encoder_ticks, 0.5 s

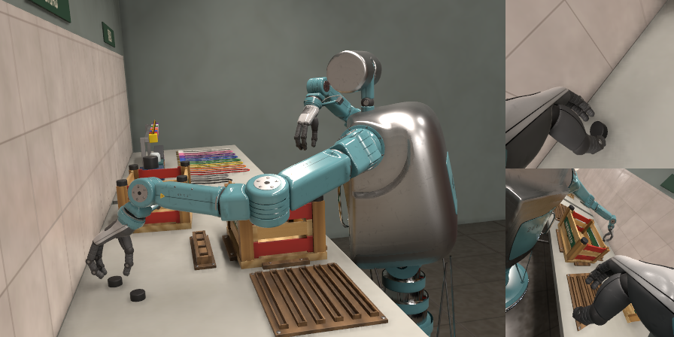R joints 84 69 -35 134 117 -85 -4, 340 -205 1071, 0 0 -100, 29 96 0, 48, tips 15 15 124, 21 78 125, 4 78 125. L joints 71 63 -51 66 63 -60 17, 615 557 884, 0 -1 -100, -95 -30 0, 42, tips 16 -19 124, 21 -76 125, 4 -77 125. Torso joints 227. Base. Camera -135 1479 1338, 37 -91 -19, -93 -37 -5
3008,2828,1649,3567,3381,1081,2007,48,15,15,124,21,78,125,4,78,125,2860,2766,1473,2794,2769,1369,2240,42,16,-19,124,21,-76,125,4,-77,125,227,0,0,2048

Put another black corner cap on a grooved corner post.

3008,2829,1649,3567,3382,1081,2007,48,15,15,124,21,78,125,4,78,125,2838,2761,1471,2786,2765,1396,2239,27,15,-25,124,21,-66,125,4,-67,125,227,0,0,2048
